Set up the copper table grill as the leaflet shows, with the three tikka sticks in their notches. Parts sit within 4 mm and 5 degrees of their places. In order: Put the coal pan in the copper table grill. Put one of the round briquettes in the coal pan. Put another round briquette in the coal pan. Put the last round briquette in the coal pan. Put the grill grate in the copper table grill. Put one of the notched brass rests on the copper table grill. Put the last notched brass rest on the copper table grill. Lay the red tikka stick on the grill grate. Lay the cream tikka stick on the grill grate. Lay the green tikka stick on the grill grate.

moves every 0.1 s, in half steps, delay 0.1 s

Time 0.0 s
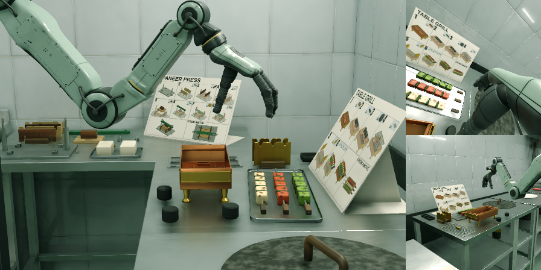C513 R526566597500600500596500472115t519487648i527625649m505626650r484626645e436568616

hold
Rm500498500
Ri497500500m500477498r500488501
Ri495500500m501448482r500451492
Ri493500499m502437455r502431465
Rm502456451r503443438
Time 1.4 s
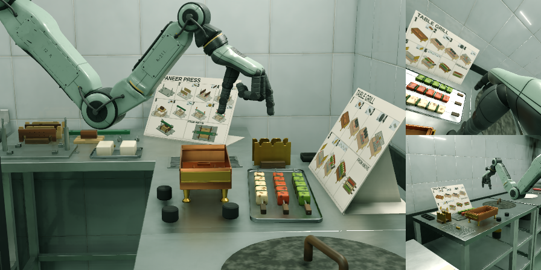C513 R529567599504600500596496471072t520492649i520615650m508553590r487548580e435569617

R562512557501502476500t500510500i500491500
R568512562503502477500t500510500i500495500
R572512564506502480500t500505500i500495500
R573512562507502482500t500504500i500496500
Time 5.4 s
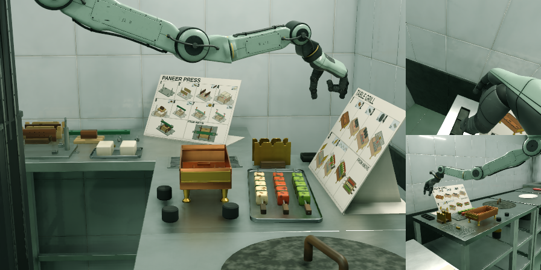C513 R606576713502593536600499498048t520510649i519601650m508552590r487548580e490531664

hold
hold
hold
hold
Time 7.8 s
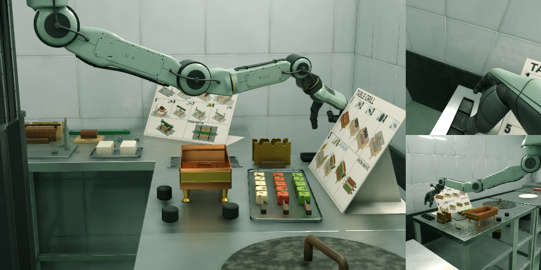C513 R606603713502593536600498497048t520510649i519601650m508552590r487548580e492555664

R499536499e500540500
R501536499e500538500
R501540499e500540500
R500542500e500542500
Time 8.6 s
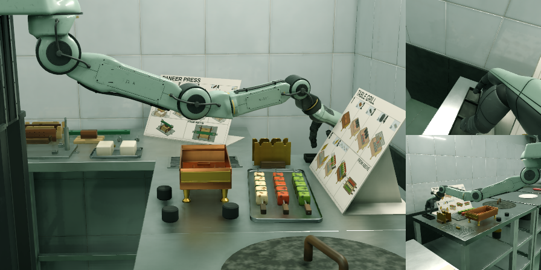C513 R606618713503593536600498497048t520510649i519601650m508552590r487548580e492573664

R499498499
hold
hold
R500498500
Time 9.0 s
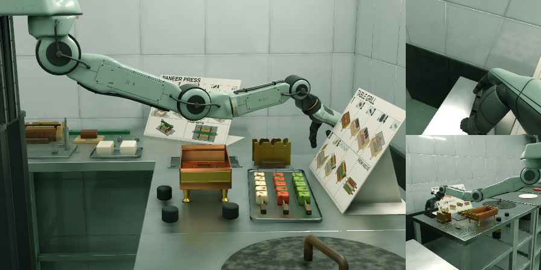C513 R606618713503593536600498497048t520510649i519601650m508552590r487548580e492574664

R500484500
R500464500
R500436497499502496500
R499416496496502493500
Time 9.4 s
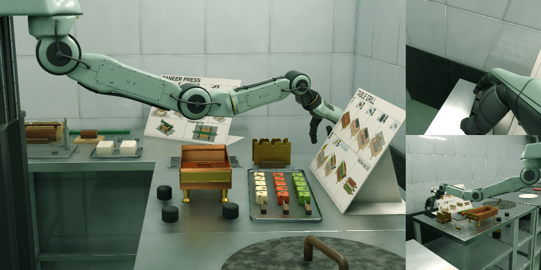C513 R606613712503593536600498497048t520510649i519601650m508552590r487548580e492573664

R497404494493504487500
R497398492490506482500
R497398489487508476500
R497400489486508472500
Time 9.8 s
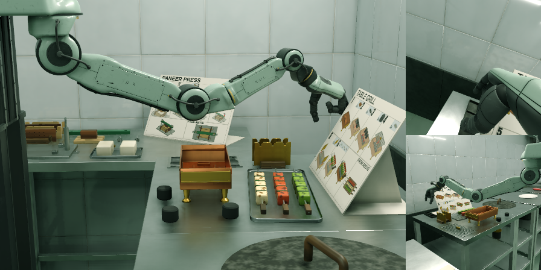C513 R606591710516594530599485494048t520510649i519601650m508552590r487548580e491574666

R497402483484508470500
R499404479484508470500
R501412476486506475500
R503424472489504480500
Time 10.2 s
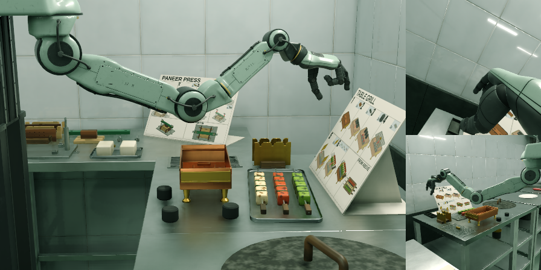C513 R607569706538591518593463491048t520510649i519601650m508552590r487548580e489576669

R504446473493502487500
R504468476
R503486486499500499500
R501496496
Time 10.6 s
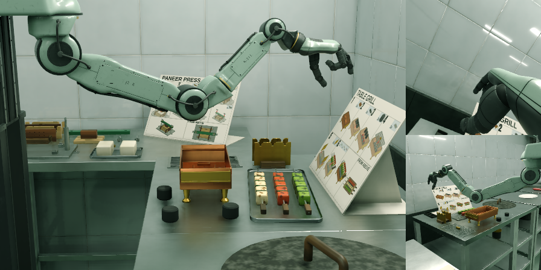C513 R608559700545588513589456491048t520510649i519601650m508552590r487548580e490575668

hold
hold
B496500500
B485500500
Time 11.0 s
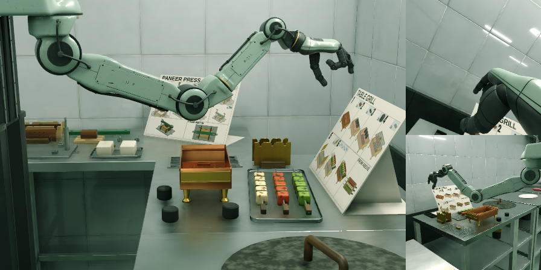C513 R608559700545588513589456491048t520510649i519601650m508552590r487548580e490574668

B474500500
B469500500
B474500500
B487500500
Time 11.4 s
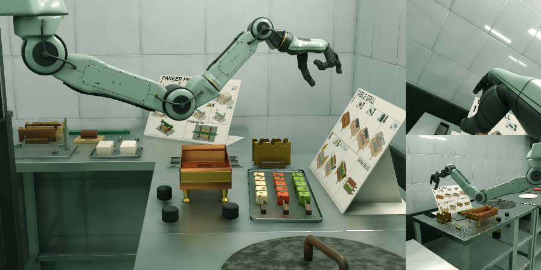C513 R596558700545588513589455491048t520510649i519601650m508552590r487548580e481574668

B497500498
B501500494
B501500488
B500500483
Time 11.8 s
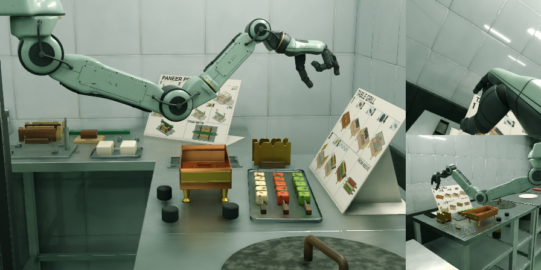C513 R597560697545589512589456490048t520510649i519601650m508552590r487548580e477574667

B499500479
R500500497 B500500474
B501500469
R503504497 B500500465
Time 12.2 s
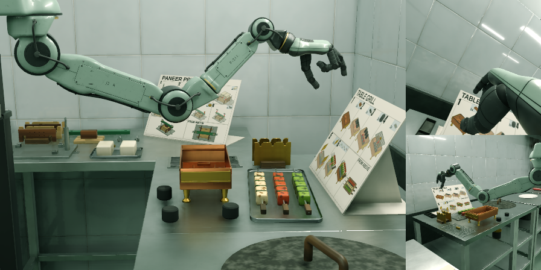C513 R599559681546588509588456484048t520510649i519601650m508552590r487548580e479574660

B500500461
R497496497 B500500457
B500500454
R501500499 B500500450
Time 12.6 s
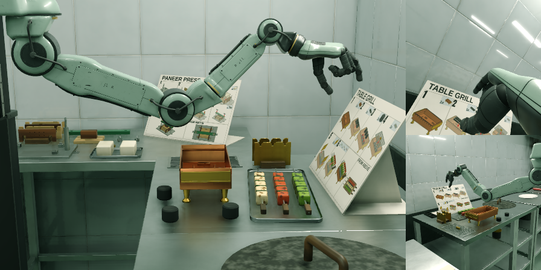C513 R603559652547588503585456473048t520510649i519601650m508552590r487548580e481574647

B500500446
R499500499 B500500443
B500500441
B500500438
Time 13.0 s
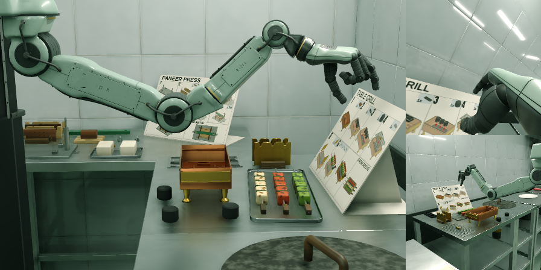C513 R602559612547588495580456459048t520510649i519601650m508552590r487548580e481574628

B500500436
R500500497500502500500 B500500434
B500500433
B500500431
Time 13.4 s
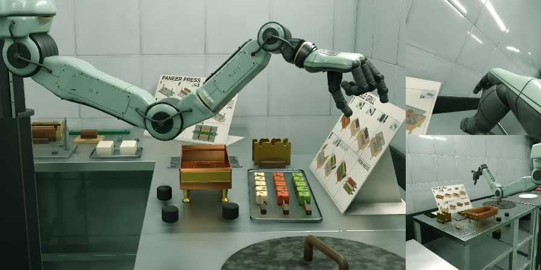C513 R592559566545588486570456444048t520510649i519601650m508552590r487548580e477574607

B500500431
B500500430
B500500430
B500500430
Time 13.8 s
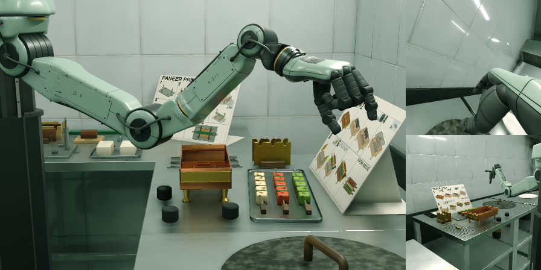C513 R572559520541588477556456430048t520510649i519601650m508552590r487548580e468574584

B500500431
B500500431
B500500432
B500500434
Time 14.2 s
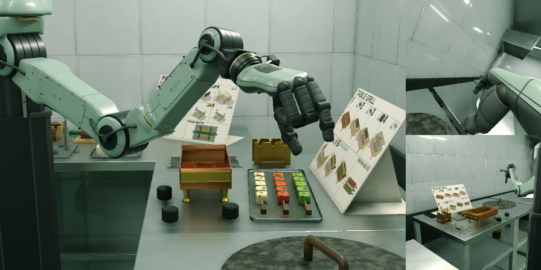C513 R542559479535588469540456420048t520510649i519601650m508552590r487548580e455574564

B500500437
B500500439
B500500441
B500500443
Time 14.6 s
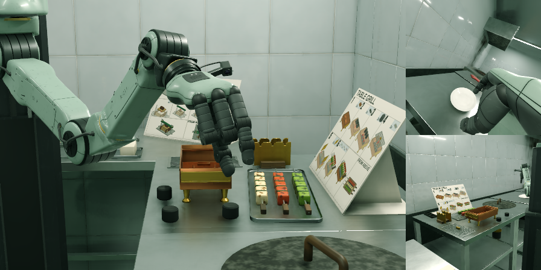C513 R509559449528588463524456414048t520510649i519601650m508552590r487548580e439574549

R501500501 B500500447
B500500451
B500500454
B500500458
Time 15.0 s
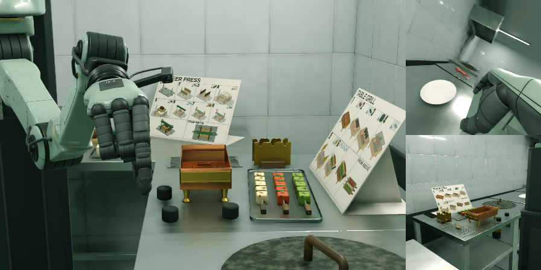C513 R477559429522588459510456411048t520510649i519601650m508552590r487548580e423574539

B500500462
R501498501 B500500466
B500500470
B500500475
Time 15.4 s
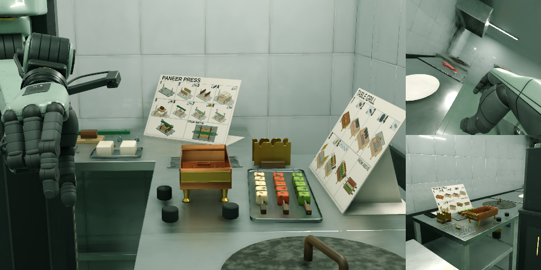C513 R453559418517588456499456410048t520510649i519601650m508552590r487548580e411574533

R501500501 B500500479
B500500484
R503500500 B500500489
B500500495
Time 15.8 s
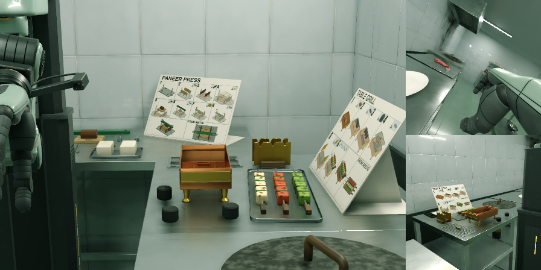C513 R440559414514588455494456411048t520510649i519601650m508552590r487548580e404574530

R501500501 B498500499
B489500500
B477500501
B465500501
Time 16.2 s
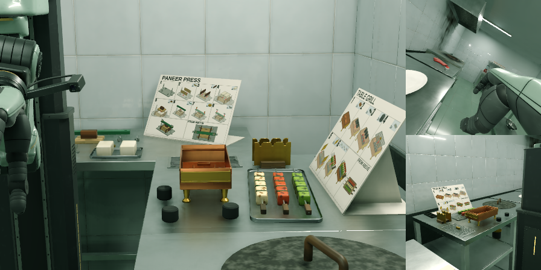C513 R439560416514589456494456410048t520510649i519601650m508552590r487548580e403574532

B455500501
B449500501
B448500502
R500500500500498500500 B449500502
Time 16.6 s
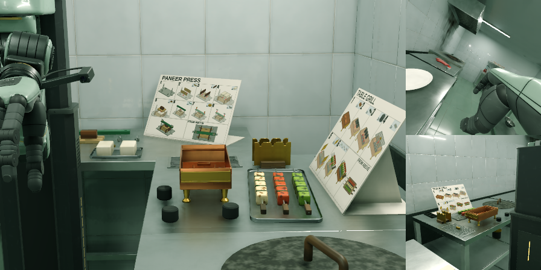C513 R439558437514588455494456411048t520510649i519601650m508552590r487548580e403574550

R500502497 B454500501
B462500501
B472500501
B485500500
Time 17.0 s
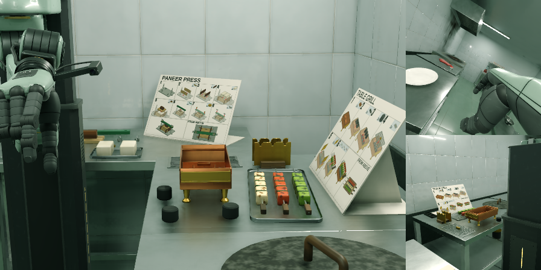C513 R439558457515588455495455411048t520510649i519601650m508552590r487548580e402574571

B496500501
B500500504
B500500509
B500500514
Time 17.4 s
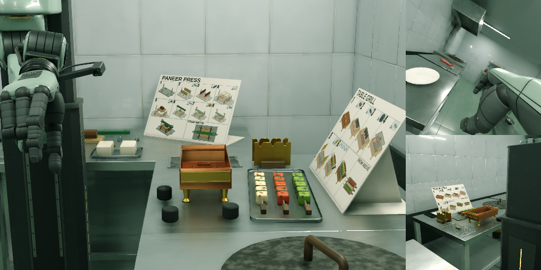C513 R441559458515588456496456410048t520510649i519601650m508552590r487548580e403574575

B500500519
B500500524
R503502500 B501500528
R503502500 B501500532
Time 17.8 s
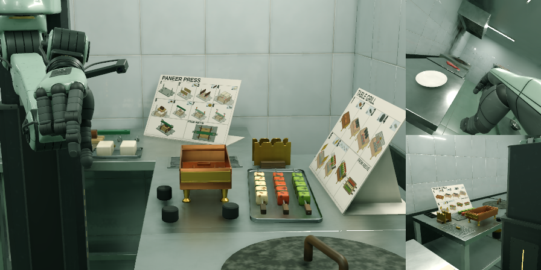C513 R455558464518588457501456410048t520510649i519601650m508552590r487548580e409574577

B500500536
B499500541
B500500545
R501500501 B500500548
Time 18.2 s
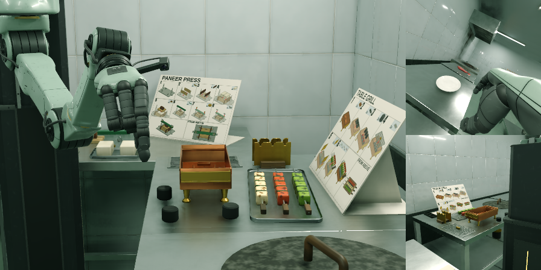C513 R480559476523588459512456411048t520510649i519601650m508552590r487548580e420574582

B500500551
B500500554
B500500557
R501498501 B500500560
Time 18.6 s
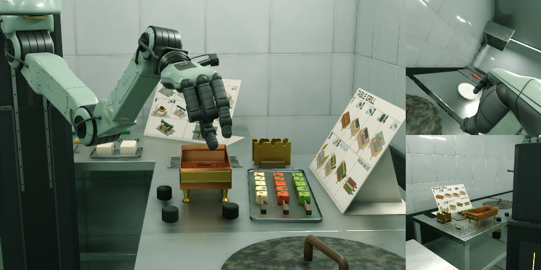C513 R511559497529588463526456414048t520510649i519601650m508552590r487548580e435574592

B500500563
B500500565
B500500566
B500500568
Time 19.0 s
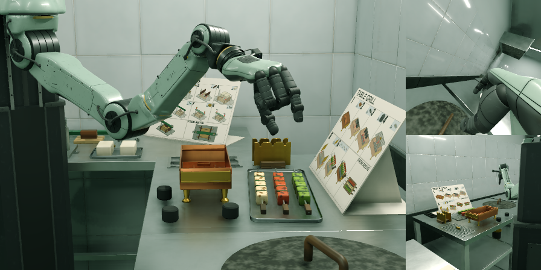C513 R545559528536588470542456421048t520510649i519601650m508552590r487548580e451574606

B500500569
B500500570
R499500501 B500500570
B500500570
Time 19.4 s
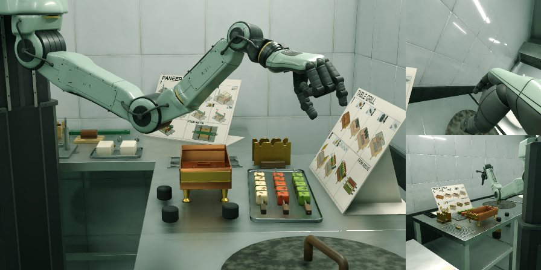C513 R574559570541588478558456432048t520510649i519601650m508552590r487548580e465574626

B500500570
B500500570
B500500569
B500500567
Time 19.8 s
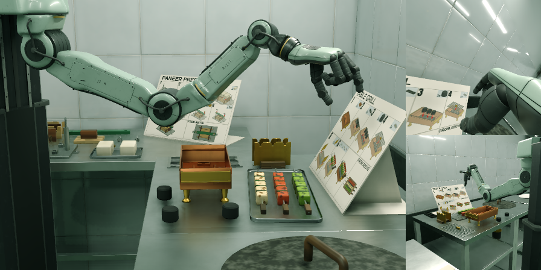C513 R593559617545588487571456446048t520510649i519601650m508552590r487548580e475574648

B500500566
B500500564
B500500562
B500500559
